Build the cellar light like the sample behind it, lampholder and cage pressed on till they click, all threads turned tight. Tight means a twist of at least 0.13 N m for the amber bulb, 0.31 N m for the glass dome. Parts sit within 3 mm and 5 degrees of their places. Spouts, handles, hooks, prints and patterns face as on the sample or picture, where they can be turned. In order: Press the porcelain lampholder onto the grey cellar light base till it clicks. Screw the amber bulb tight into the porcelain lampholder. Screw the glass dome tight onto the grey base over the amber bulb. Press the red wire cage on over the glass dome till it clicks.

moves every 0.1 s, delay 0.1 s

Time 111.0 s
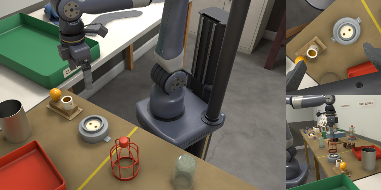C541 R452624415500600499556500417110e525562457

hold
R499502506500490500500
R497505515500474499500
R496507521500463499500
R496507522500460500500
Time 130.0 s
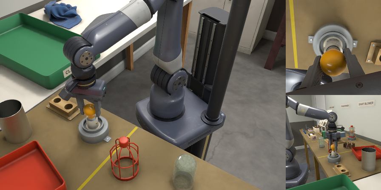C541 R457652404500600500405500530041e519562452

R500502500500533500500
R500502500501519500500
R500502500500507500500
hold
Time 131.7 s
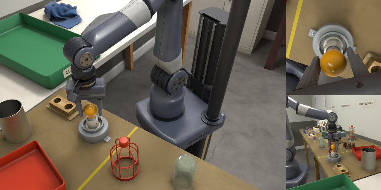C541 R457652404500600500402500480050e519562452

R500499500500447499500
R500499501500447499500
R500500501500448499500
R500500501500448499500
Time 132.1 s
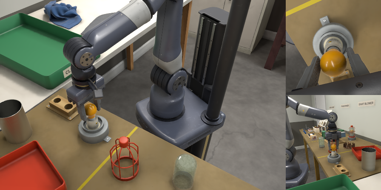C541 R457652404500600500446500416050e519562452

R500500500500448499500
R500499501499448500500
R500499501499447500500
R500499501500448499500
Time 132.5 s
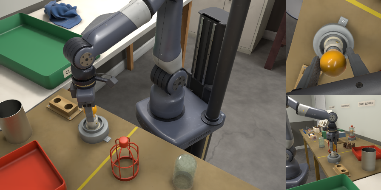C541 R457652404500600500522500402050e519562452

R500500500500448499500
R500500500500448500500
R500500501500448500500
R500499501500447500500
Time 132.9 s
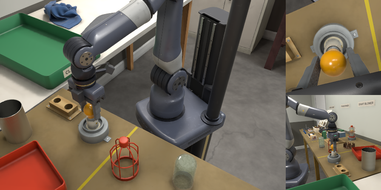C541 R457652404500600500584500446050e519562452

R500499501500448499500
R500500500500448499500
R499500500500447500500
R500499501500448500500
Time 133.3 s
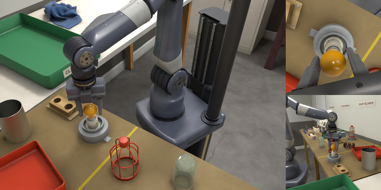C541 R457652404500600500595500532050e519562452

R500499501500449500500
R500500500500458500500
R500500500500467500500
R500500501500483499500
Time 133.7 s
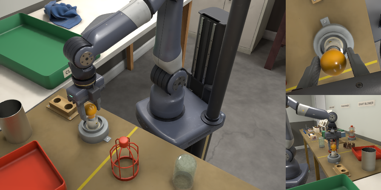C541 R457652404499600500557500582050e519562452

hold
R500499501500499500500
R500499500500500500494
hold
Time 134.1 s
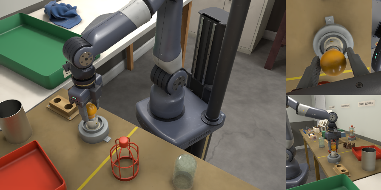C541 R457652404500600500544500590050e519562452

hold
R500500501500500501494
hold
R500500501500500500494
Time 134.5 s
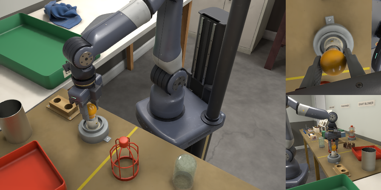C541 R457652404500600500544500590041e519562452

R500500501500504500500
R500500501500522500500
R500501501500541500500
R500501501500551500500
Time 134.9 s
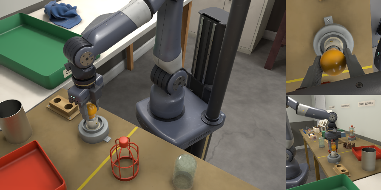C541 R457652404500600500556500583041e519562452

R500501501500553500500
R500501501500552500500
R500501501500552500500
R500501501500552501500
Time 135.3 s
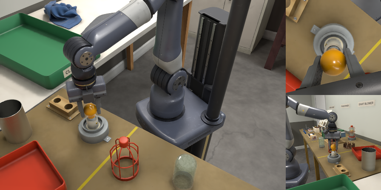C541 R457652404500600500598500520041e519562452

R500501501500552501500
R500501500500552500500
R499501500500553500500
R499501500500553500500
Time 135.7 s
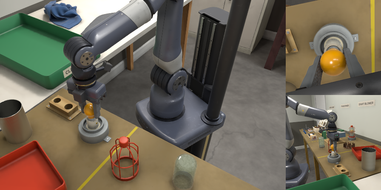C541 R457652404500600500577500437041e519562452

R500501501500553501500
R500501501500553501500
R500501501500553501500
R499501501501552500500
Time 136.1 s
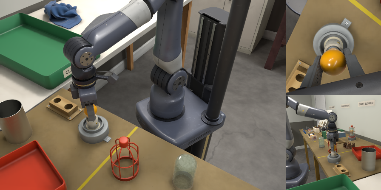C541 R457652404500600500518500402041e519562452

R499501501501552500500
R500501501501552501500
R500501501500552501500
R500501501500552501500
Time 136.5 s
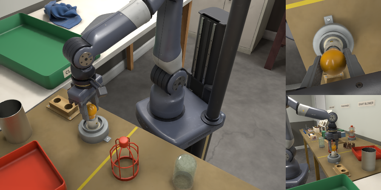C541 R457652404500600500436500424041e519562452

R500501501501553501500
R500501500501553500500
R500501501500551500500
R500501501500552501500
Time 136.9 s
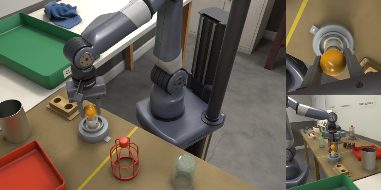C541 R457652404500600500401500483041e519562452

R500501501500551501500
R500501500500542500500
R499501500501532500500
R499501500501518500500
